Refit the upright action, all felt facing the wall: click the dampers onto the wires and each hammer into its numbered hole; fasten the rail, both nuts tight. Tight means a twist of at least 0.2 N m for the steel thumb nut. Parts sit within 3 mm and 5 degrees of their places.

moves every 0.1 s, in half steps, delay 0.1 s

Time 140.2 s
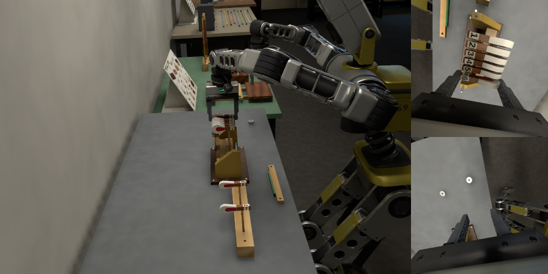C526 R548634641500600500600500498048e603599683 L509643576501600500400501501079e541579513

hold
L500502500
L500508500
L500516500
L500522500
L500524500
L500522500
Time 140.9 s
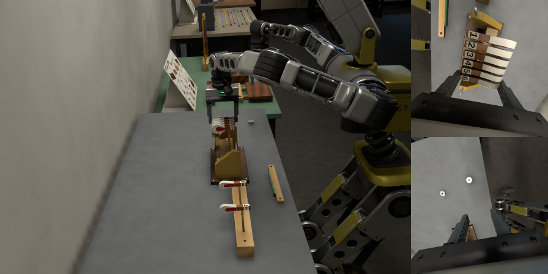C526 R549634641500600500600500498048e603599683 L509646576501600500400501501079e540580513

L500518500
L502510500
L502504500
L502502500
hold
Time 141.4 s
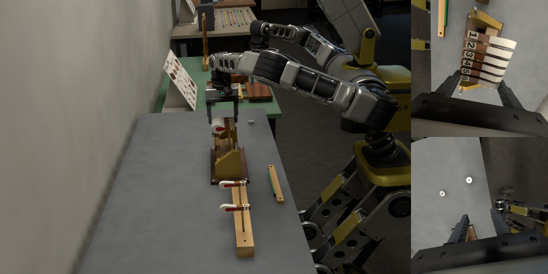C526 R548634641500600500600500498048e603600683 L508646576501600500400501501079e540580513

hold
L502502500500500502521
hold
hold
hold
hold
